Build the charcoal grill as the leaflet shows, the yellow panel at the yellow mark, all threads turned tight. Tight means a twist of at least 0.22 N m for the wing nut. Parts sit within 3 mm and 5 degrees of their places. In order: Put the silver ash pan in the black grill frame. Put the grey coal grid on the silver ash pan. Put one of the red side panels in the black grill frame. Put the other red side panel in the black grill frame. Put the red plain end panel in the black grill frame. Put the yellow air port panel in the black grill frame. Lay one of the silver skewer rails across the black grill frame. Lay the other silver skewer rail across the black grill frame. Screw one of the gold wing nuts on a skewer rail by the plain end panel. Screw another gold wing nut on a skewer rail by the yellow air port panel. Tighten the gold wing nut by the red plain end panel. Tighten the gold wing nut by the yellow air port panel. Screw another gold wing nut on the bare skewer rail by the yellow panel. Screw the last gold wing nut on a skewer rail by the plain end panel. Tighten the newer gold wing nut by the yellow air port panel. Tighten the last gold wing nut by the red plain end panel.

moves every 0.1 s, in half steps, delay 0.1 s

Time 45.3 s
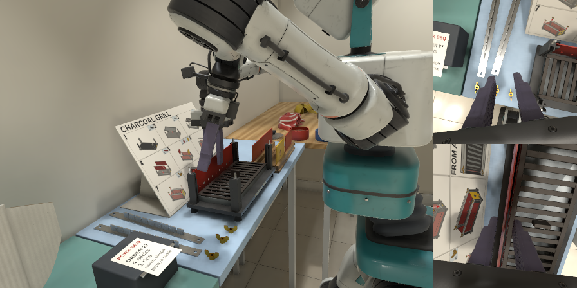C516 R492581477500600500589500455026e552505521 L486559414469595503512500599030e500484337

hold
R501474502
R504448505
R525440521e528464518
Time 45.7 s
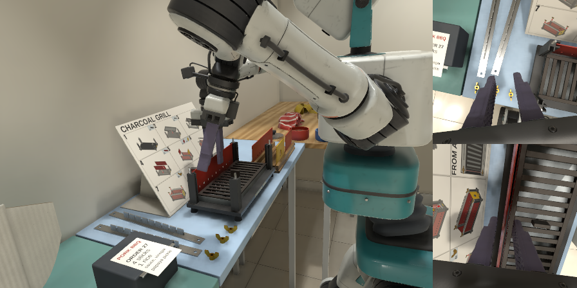C516 R492579477500600500589500455026e553504521 L486559414469595503512500599030e500484337

R549446539
R565460553500498500500
R572476559
R574496562
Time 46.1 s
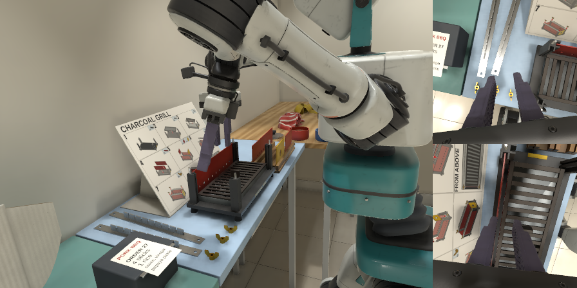C516 R501568485499600500590501456026e563497529 L486559414469595504512500599030e500484337

R576510562
R576514563
R575514564501498497500e582510543
R574516562
